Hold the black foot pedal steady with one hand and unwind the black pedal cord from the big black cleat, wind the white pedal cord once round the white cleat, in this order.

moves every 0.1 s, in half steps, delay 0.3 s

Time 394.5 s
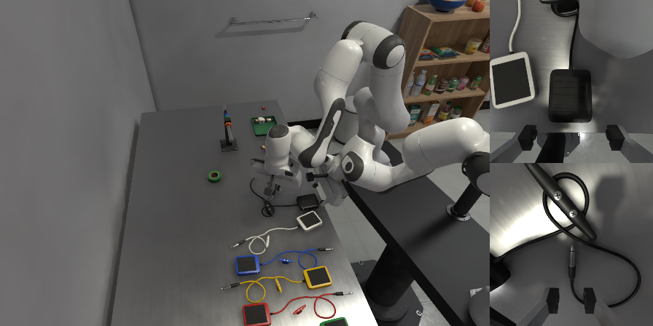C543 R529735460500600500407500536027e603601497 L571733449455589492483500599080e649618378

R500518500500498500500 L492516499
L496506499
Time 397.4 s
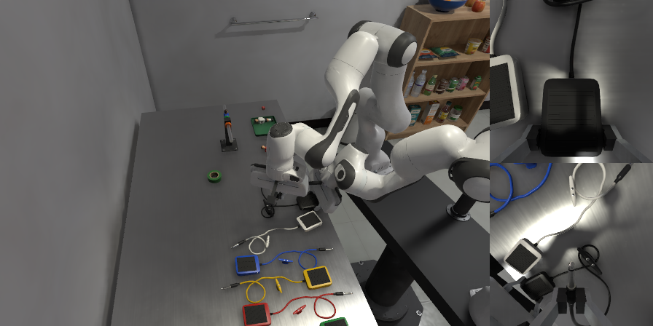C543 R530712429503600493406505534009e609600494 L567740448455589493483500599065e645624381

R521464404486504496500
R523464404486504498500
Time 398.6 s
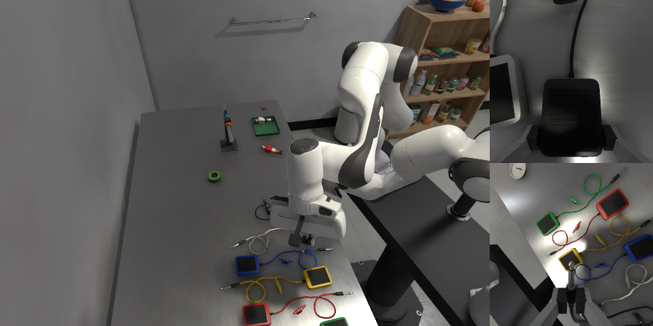C543 R544686365510593466412524540009e604608478 L567740448455589493483500599065e645624381

R506490473
R501498492
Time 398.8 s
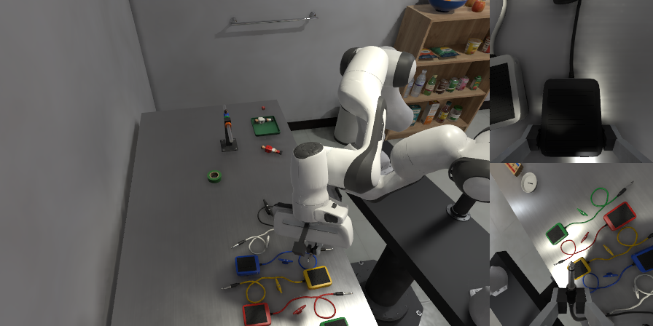C543 R546683356511592462413527540009e603610475 L567740448455589493483500599065e645624381

hold
R498500502498500500500
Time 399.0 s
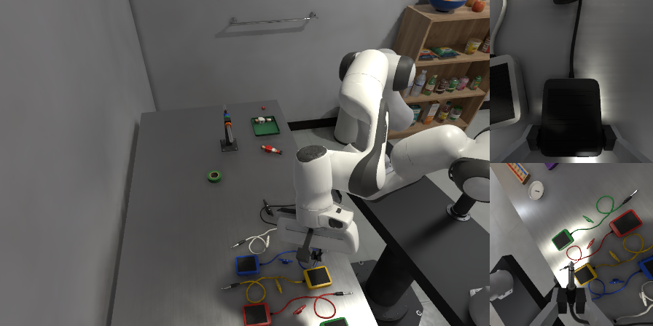C543 R547681351512591460413529540009e602612472 L567740448455589493483500599065e645624381

hold
hold
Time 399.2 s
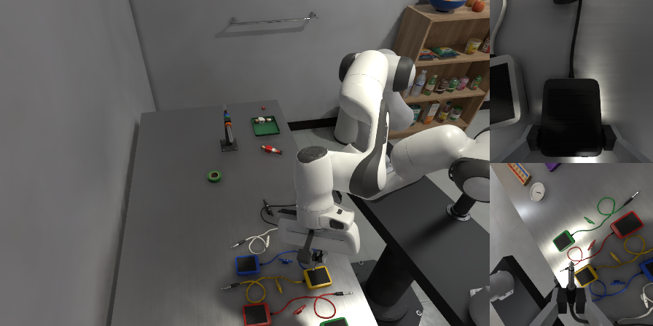C543 R547682351511591460413529540009e602613472 L567740448455589493483500599065e645624381

hold
R476498511502506502500
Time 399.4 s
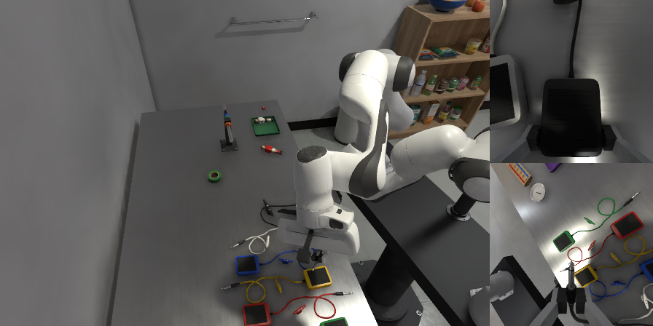C543 R547681351512590459413529540009e602613472 L567740448455589492483500599065e645624381

R448496525503512505500
R424496538503516505500
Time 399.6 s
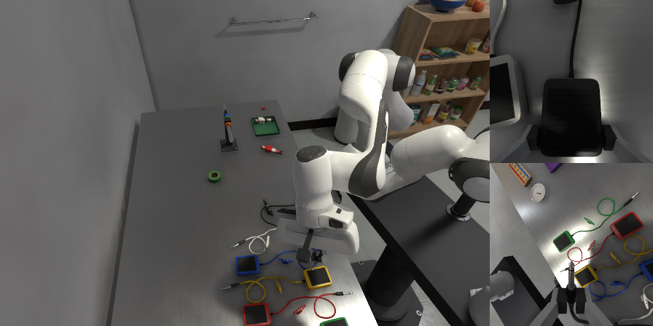C543 R547681351512590459413529540009e602613472 L567740448455589492483500599065e645624381

R413496543503520506500
R405494548503522508500
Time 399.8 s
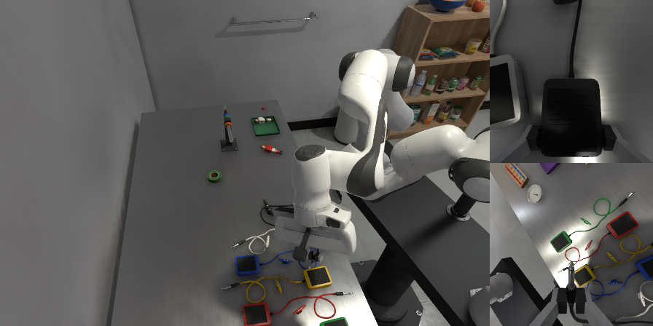C543 R543681353509591459414528543009e601613472 L567740448455589492483500599065e645624381

R398494551503522508500
R392494554503524508500
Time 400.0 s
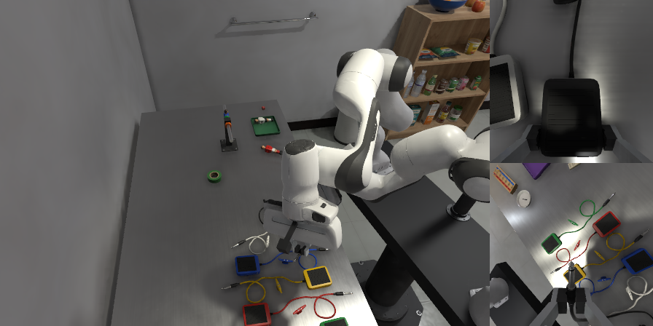C543 R534681357505592460417526549009e600613473 L567740448455589493483500599065e645624381

R394494554501524508500
R396492554501524510500
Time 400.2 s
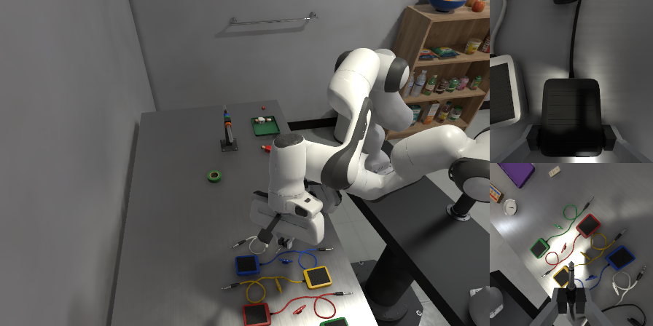C543 R523680363498592461421522556009e598613474 L567740448455589492483500599065e645624381

R397492557501526510500
R408494564503528508500
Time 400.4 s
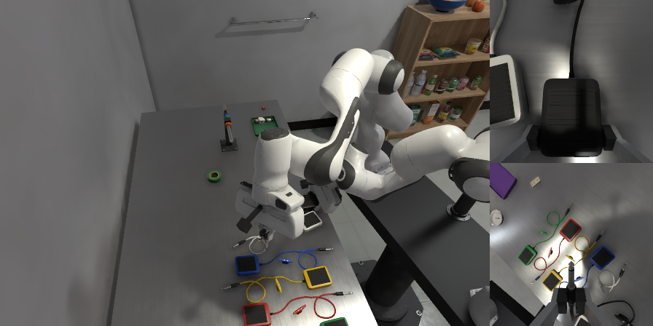C543 R511679369492592462426520564009e596614475 L567740448455589493483500599065e645624381

R419492576505528509500
R432490588505530507500
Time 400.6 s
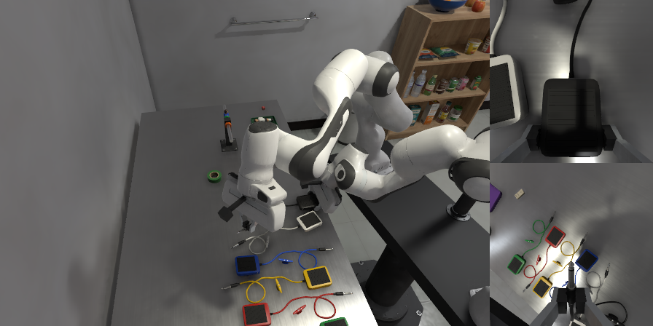C543 R499678375485592464432517571009e593616475 L567740448455589493483500599065e645624381

R444490599507534505500
R455492607510536503500
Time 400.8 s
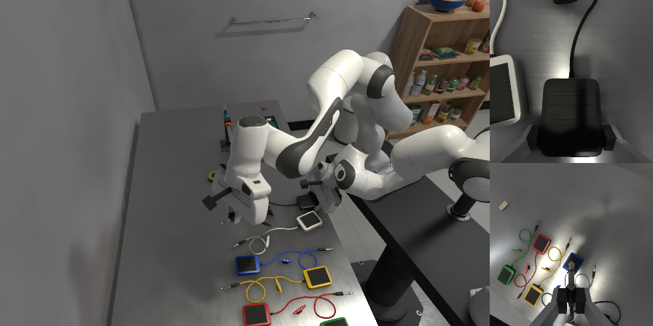C543 R490678383479592467439514578009e591617476 L567740448455589492483500599065e645624381

R461492610511538506500
R462490614511538506500
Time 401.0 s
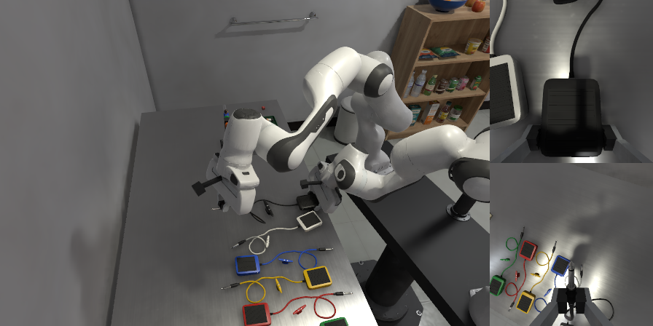C543 R482677393473592472449511585009e590616478 L567740448455589492483500599065e645624381

R464490614511538508500
R464490616509538509500
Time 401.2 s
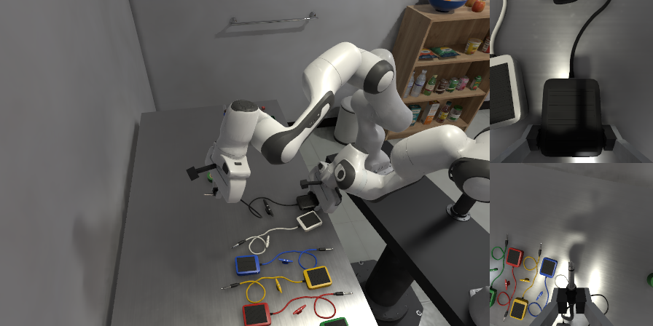C543 R477676406468592480462507592009e592614480 L567740448455589492483500599065e645624381

R466492612509536509500
R473488611507534509500
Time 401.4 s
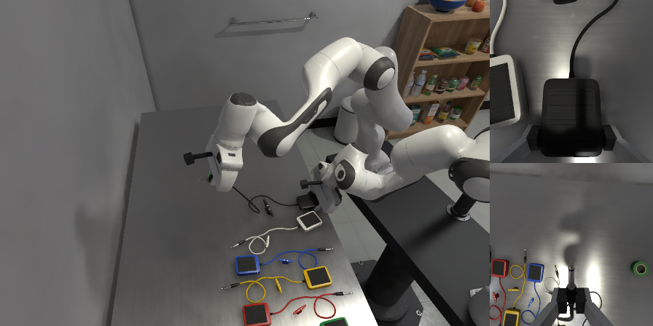C543 R473674418463592488476503597009e593611483 L567740448455589492483500599065e645624381

R481486608507534509500
R500480607505532507500
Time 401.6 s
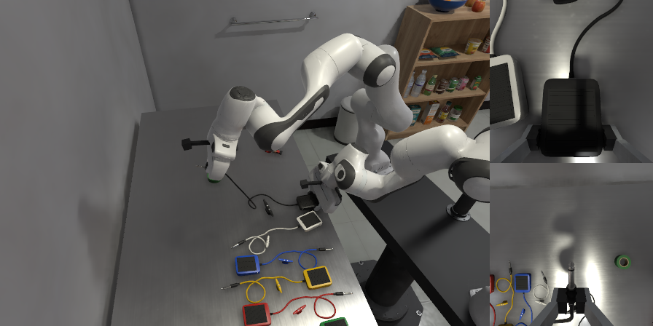C543 R469673432458591497491499600009e595609485 L567740448455589492483500599065e645624381

R520478602504528503500
R541472598504526499500
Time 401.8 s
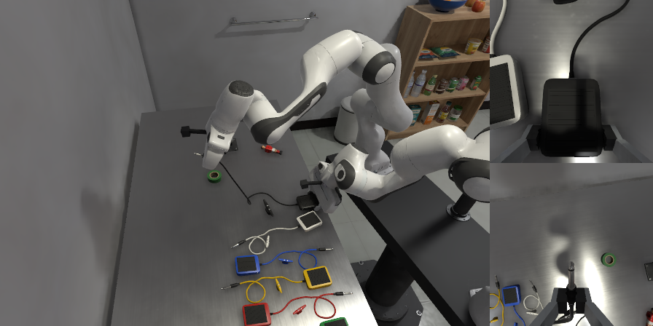C543 R466672444455589505505497600009e596608488 L567740448455589492483500599065e645624381

R554468594505524495500
R564466592503522492500
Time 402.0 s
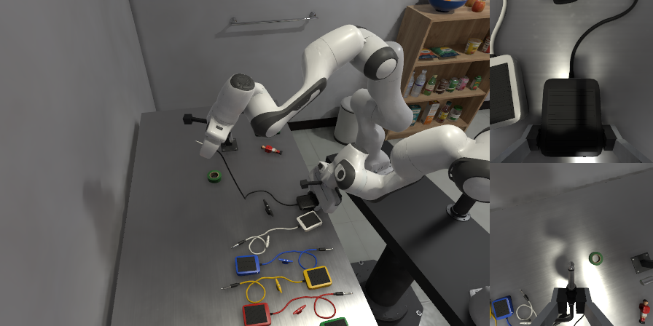C543 R467670456454588512517496599009e598605491 L567740448455589493483500599065e645624381

R568464590503522490500
R568464590503524490500
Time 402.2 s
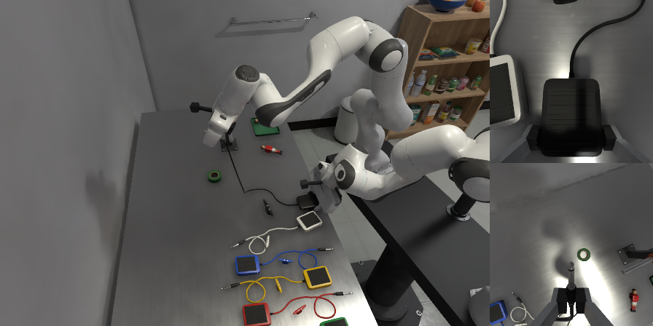C543 R472667467456588517526494596009e603602495 L567740448455589493483500599065e645624381

R568464590505524491500
R570464592505522493500
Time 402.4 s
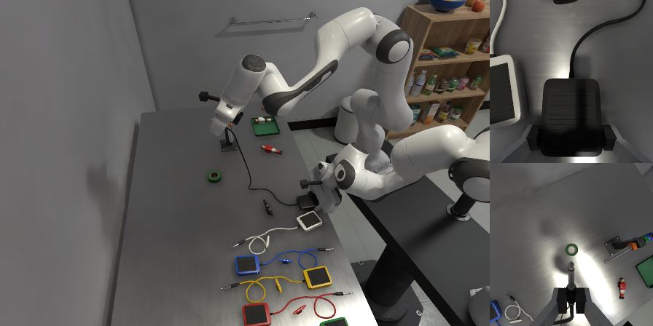C543 R480663477460589521534493594009e610598502 L567740448454589493483500599065e645624381

R570464592505522493500
R570464592505524493500
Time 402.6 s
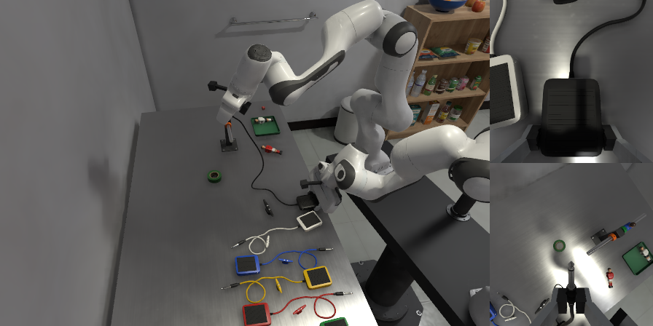C543 R487659487465590526543491590009e617595508 L567740448455589493483500599065e645624381

R568464590507524493500e556502550
R568462590507522495500
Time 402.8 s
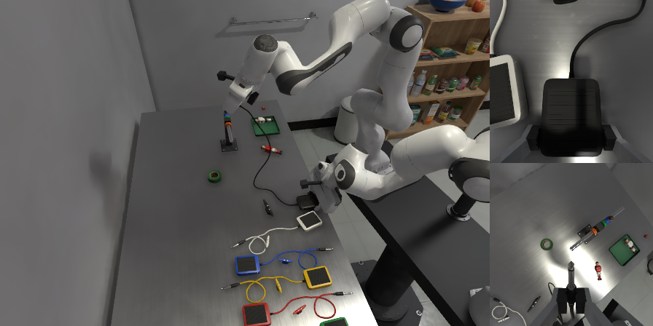C543 R495655498469590530550488586009e624594514 L567740448455589493483500599065e645624381

R568464590507522495500
R569468586507522495500
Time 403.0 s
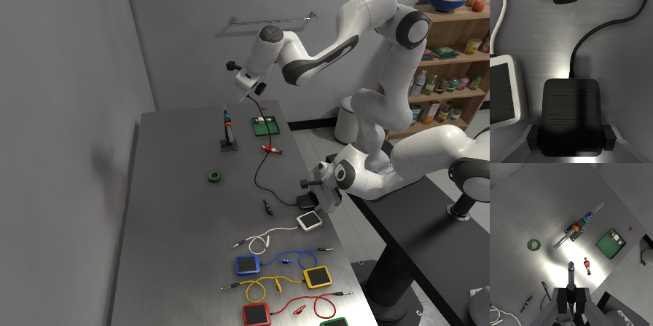C543 R503651508474590535557486581009e631593519 L567740448455589493483500599065e645624381

R564474579507522495500
R554492564505518497500
